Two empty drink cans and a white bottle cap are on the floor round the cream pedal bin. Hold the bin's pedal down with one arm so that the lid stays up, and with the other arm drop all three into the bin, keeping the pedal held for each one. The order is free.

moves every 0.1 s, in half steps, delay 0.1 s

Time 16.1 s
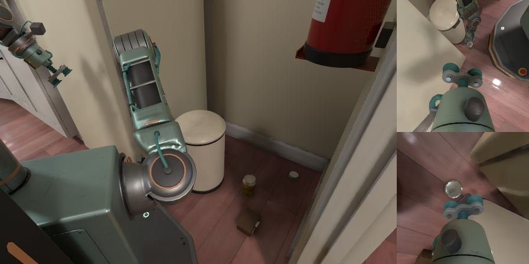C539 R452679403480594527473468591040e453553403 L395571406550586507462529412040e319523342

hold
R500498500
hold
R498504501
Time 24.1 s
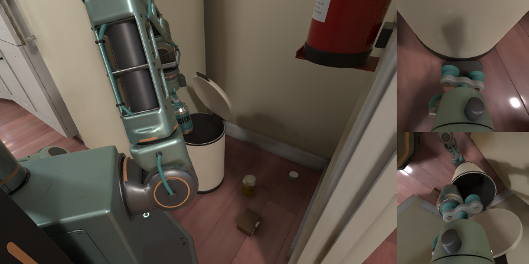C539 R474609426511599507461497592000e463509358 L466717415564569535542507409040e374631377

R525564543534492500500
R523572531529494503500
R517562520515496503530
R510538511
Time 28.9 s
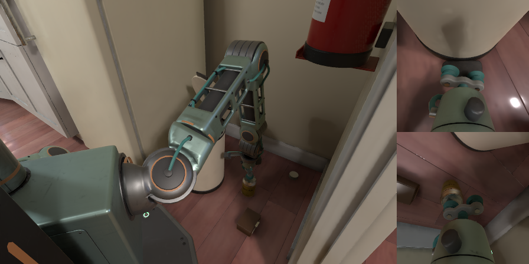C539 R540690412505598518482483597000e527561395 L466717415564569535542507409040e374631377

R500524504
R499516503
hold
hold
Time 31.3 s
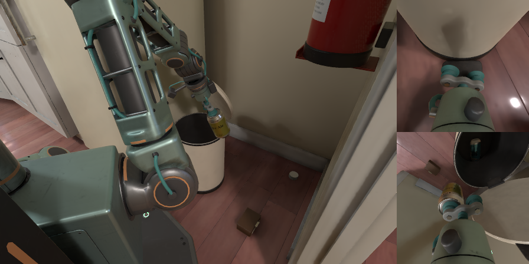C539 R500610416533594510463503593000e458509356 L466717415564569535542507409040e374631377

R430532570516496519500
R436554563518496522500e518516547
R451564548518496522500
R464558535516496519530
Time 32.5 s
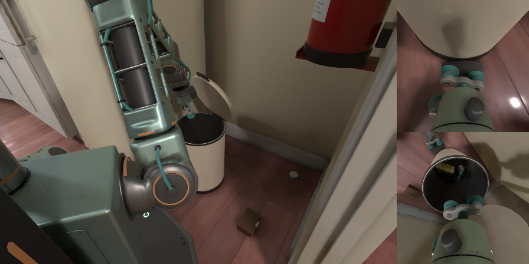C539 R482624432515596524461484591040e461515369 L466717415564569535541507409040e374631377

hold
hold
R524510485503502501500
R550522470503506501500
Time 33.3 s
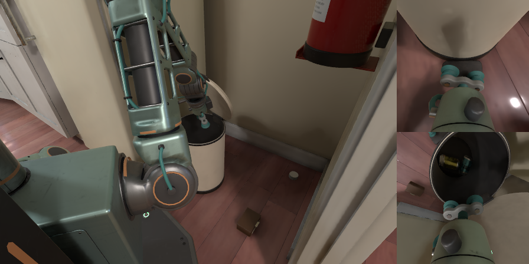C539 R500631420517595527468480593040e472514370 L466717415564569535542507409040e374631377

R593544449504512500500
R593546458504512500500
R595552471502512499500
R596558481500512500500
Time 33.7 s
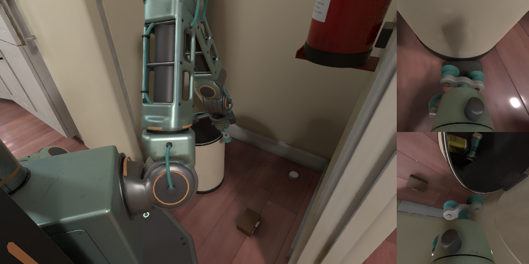C539 R518639412518594528476476594040e485516374 L466717415564569535541507409040e374631377

R593562497498512501500
R591562507497512499500
R589566515496510500500
R584568524496510500500
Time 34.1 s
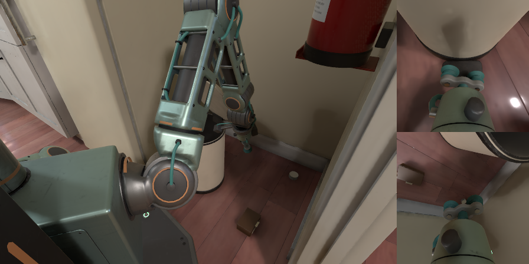C539 R537652412520595526484478596040e504526382 L466717415564569535541507409040e374631377

R581572530496510500500
R578572534497510499500
R578574536497510499500
R576572537497508499500
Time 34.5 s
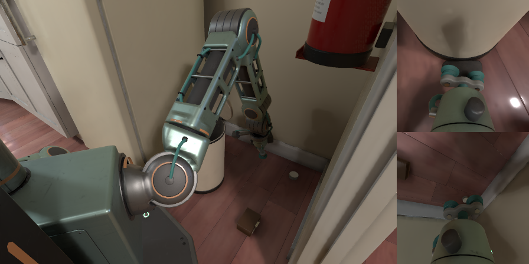C539 R554667418521595521491480598040e517542390 L466717415564569535541507409040e374631377

R578570536499508503500
R578570534501510506500
R581568530502510508500
R584568526505510509500
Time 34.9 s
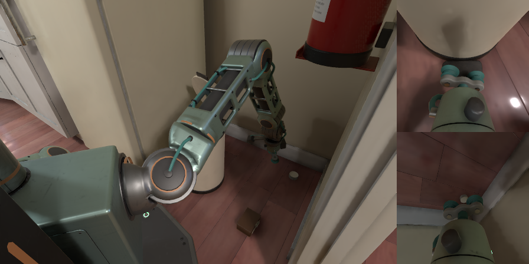C539 R571682425520596519498481598040e528560393 L466717415564569535541507409040e374631377

R586564523507510510500
R587562520508510511500
R576552517506508512500
R563542512507506510500
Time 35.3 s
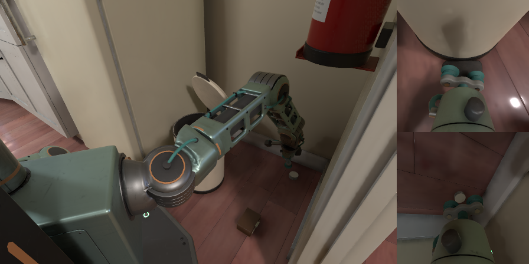C539 R591696430513597521507478597040e544585387 L466717415564569535541507409040e374631377

R536524508505504504500
R513508502
hold
hold
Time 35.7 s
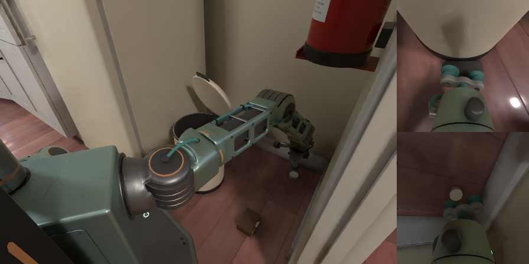C539 R596699431511597523510476597040e546592385 L466717415564569535541507409040e374631377

hold
hold
R498502501
R496502502
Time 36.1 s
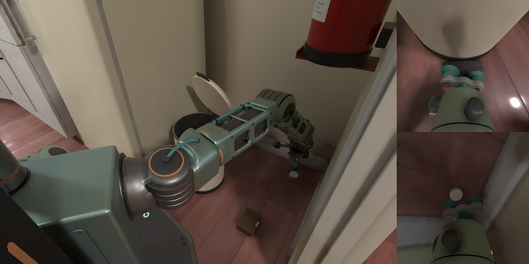C539 R596699431511597523510476597040e546592385 L466717415564569535541507409040e374631377

hold
hold
hold
R505522506
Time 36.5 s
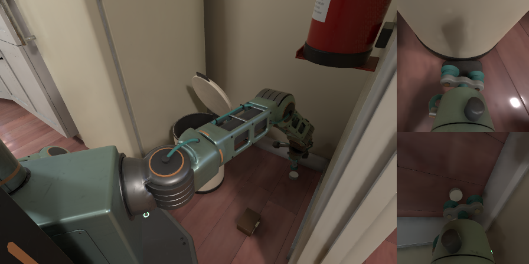C539 R596699431511597523510476597040e546592385 L466717415564569535541507409040e374631377

R511544512500500500460
R513554511
R511546512
R508540511
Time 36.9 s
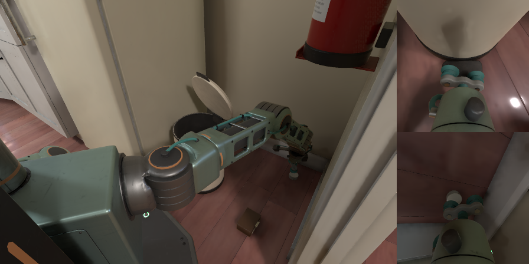C539 R598708433511597523510476597000e545606384 L466717415564569535541507409040e374631377

R506534508
R504530507
R503526505
R501516502
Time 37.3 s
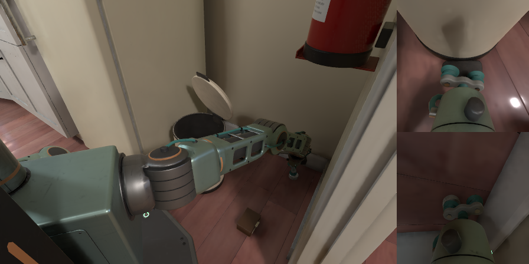C539 R599714435511597523510476597000e544615382 L466717415564569535541507409040e374631377

hold
hold
hold
R500502500
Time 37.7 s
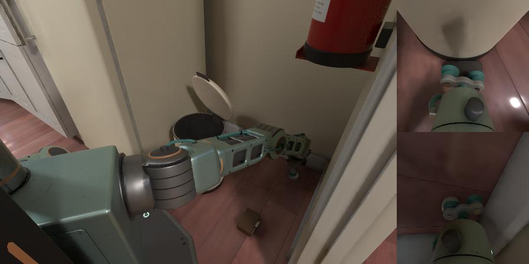C539 R599715435511597523510476597000e544619381 L466717415564569535541507409040e374631377

hold
R501504502
R501508502
R501510502
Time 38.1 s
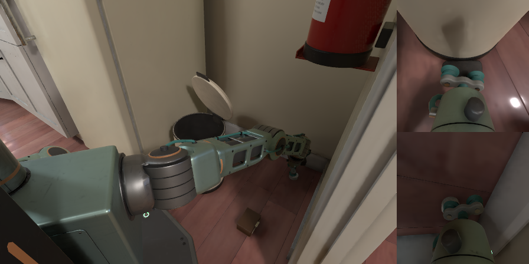C539 R599715435511597523510476597000e544619380 L466717415564569535541507409040e374631377

hold
R500504500
hold
hold
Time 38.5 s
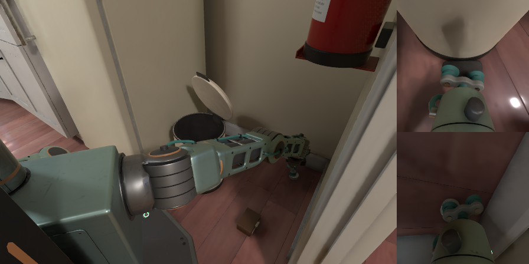C539 R599716435511597521510478597000e543622380 L466717415564569535541507409040e374631377

hold
hold
R505506502
hold
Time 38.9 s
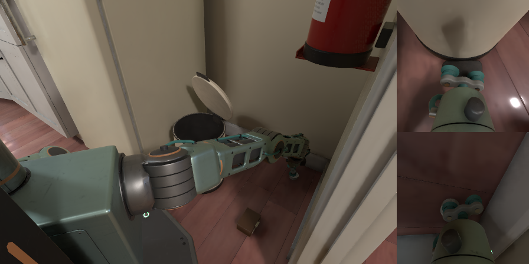C539 R599716435511597520510479597000e543622380 L466717415564569535541507409040e374631377

hold
hold
hold
R502508504
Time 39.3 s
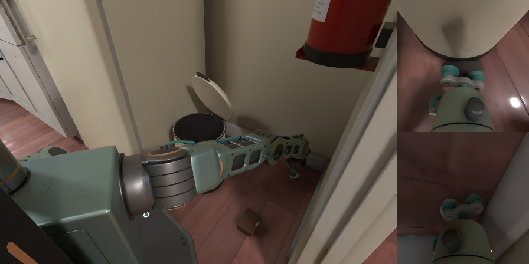C539 R599716435511597520510479597000e543624379 L466717415564569535542507409040e374631377

R503512505
R504512503
R504510503
hold
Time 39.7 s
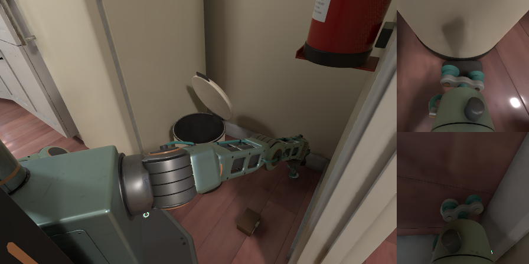C539 R599717435511597520510479597000e542627378 L466717415564569535542507409040e374631377

hold
R497494504
R494478501
R491462496509498500500
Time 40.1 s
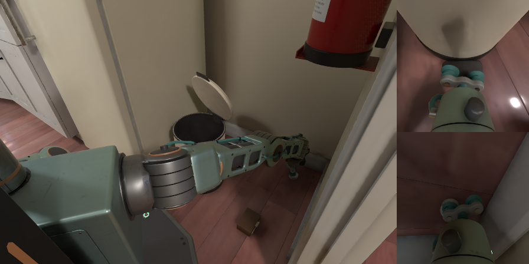C539 R598715436511597520510478597000e543620381 L466717415564569535541507409040e374631377

R479454491
R468446485e490384541
R467448484e480402535
R480468488
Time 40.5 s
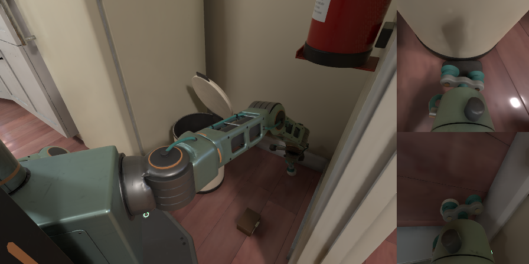C539 R593705433511597522510477597000e543602388 L466717415564569535542507409040e374631377

R493492495504498500500
R500504500
R501502502508498498500
hold
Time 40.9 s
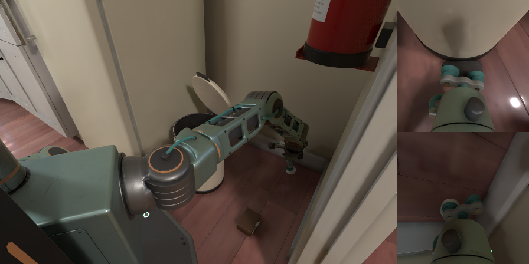C539 R592702432511597522510477597000e541595390 L466717415564569535541507409040e375631377

R501504502509496500500
R500504500509496500500
hold
hold
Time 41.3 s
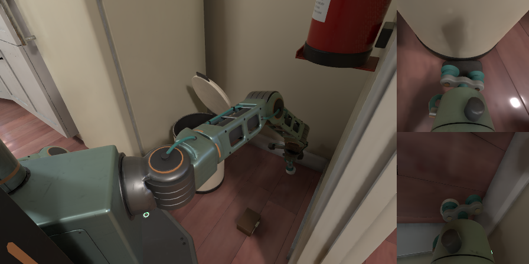C539 R592702432511597524509475597000e541595390 L466717415564569535541507409040e375631377

R481486494
R458466484508498498500
R439448478
R429442472507496501500
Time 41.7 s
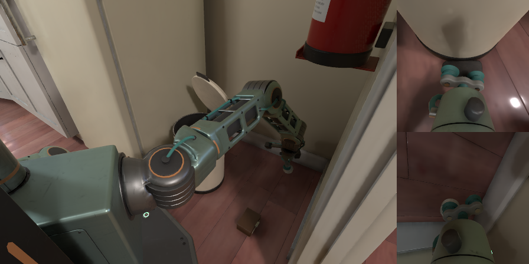C539 R586697430512596525508474596000e539587392 L466717415564569535542507409040e375631377

R423434470507496501500
R423432468507496501500
R423434470506496499500
R423434470508496498500
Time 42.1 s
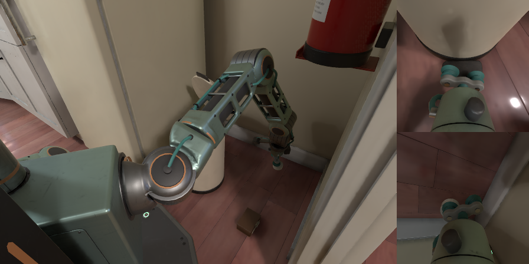C539 R568681422512596527507472596000e528562395 L466717415564569535542507409040e375631377

R423434470
R422432471507496501500e442424492
R423434473507496501500e441426486
R423432473508496503500e443424478
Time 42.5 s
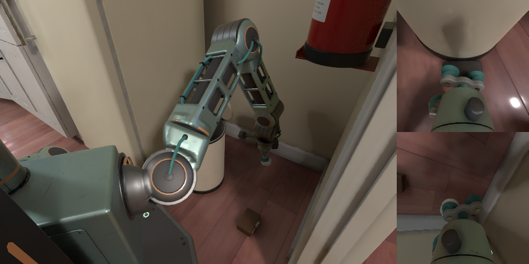C539 R554668417512595528505471595000e519549394 L466717415564569535541507409040e374631377

R422430475e443422469
R425430481507498501500e440424463
R424428483507498501500e435426457
R424426488508498503500e431428450
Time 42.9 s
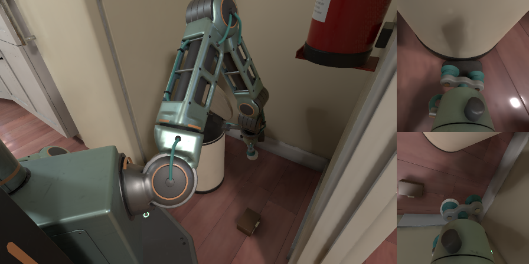C539 R537652411512595530505469595000e505533389 L466717415564569535541507409040e374631377

R424426492508496503500e426432444
R425426499508496503500e424438440
R420428510508498503500e419448441
R418440525509498504500e420462447
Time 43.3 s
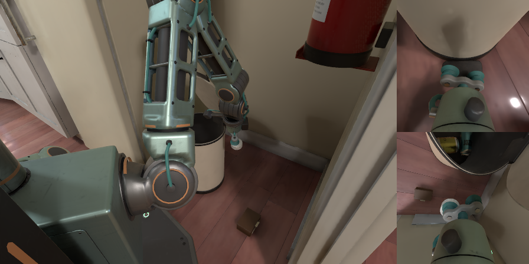C539 R519634410510594532505467594000e482516375 L466717415564569535542507409040e374631377

R416460542509498504500e427482468
R415484558507498505500e435500493
R422514567507498505500e453518522
R430536568510498506500e467532540
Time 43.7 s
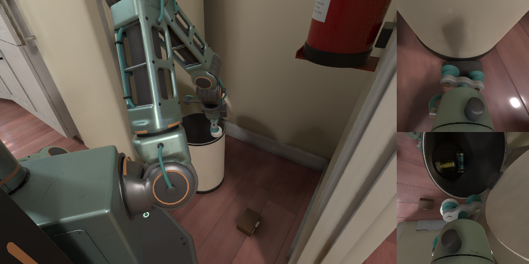C539 R504629419508594533505467594000e469515372 L466717415564569535542507409040e374631377

R445546558e478536545
R460542544502500504530
R479528525502502504500
R491512509505500502500
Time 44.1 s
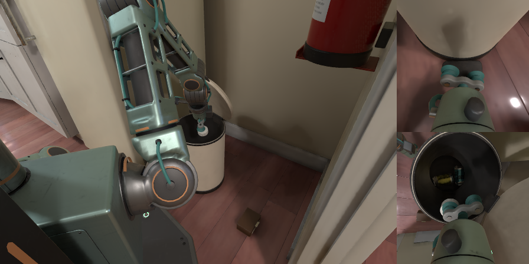C539 R493638429505595532507468595000e463522380 L466717415564569535541507409040e374631377

R499502503
hold
hold
hold
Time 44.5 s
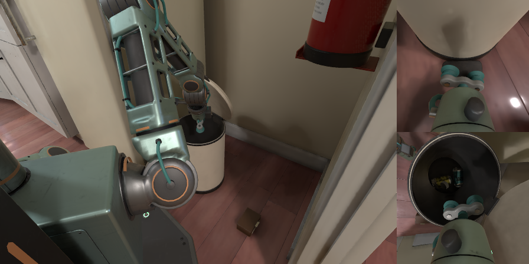C539 R493638430505594534507466594040e463522381 L466717415564569535541507409040e374631377

R500502500
hold
hold
hold
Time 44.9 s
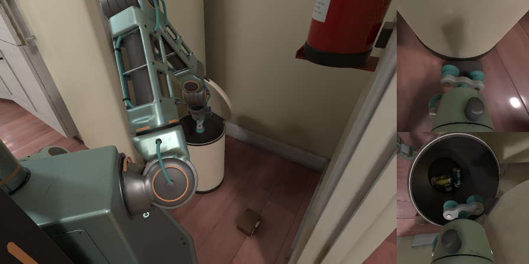C539 R493638430505594535507465593040e463522381 L466717415564569535541507409040e374631377

hold
R500500500
hold
hold
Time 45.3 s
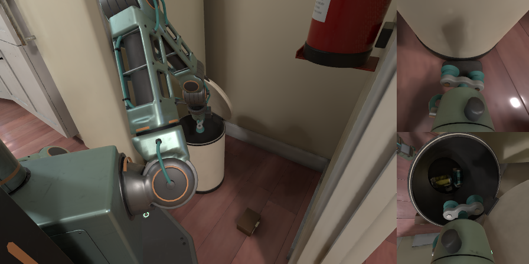C539 R493638430505594535507465593040e463522381 L466717415564569535541507409040e374631377

R500502500
hold
R498500496
R489488479494498501500
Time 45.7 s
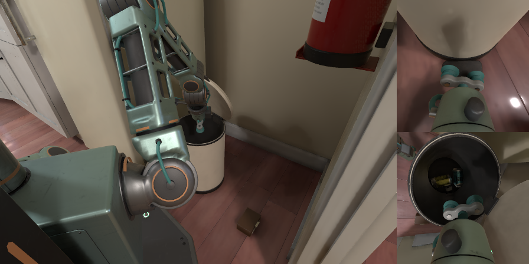C539 R492638430505594535507465593040e463522381 L466717415564569535541507409040e374631377

R480476457488498502500
R469464437483496502500
R463460425479496504500 L498510501
R460456419477496503500 L498494501
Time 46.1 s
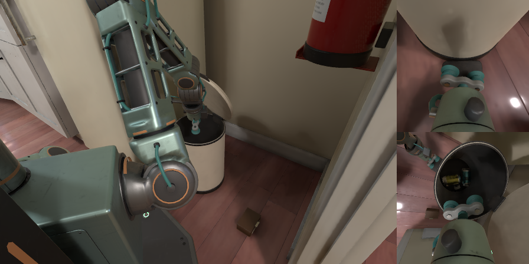C539 R486631417502597524505475597040e459516369 L466717414564569535541507409040e374631377

R461458421477496503500 L498474501
R464460426478496505500 L500456500
R470468439482498505500 L497448499
R483482464 L487440496
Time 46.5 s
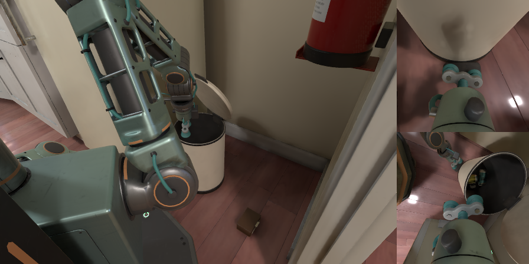C539 R480623404500599511503489599040e455511357 L466711414564569535542507410040e372627379

R494494488496500500500 L471434488498500501500
L451428480497500506500
L440428471497500511500
L449434468496500518500
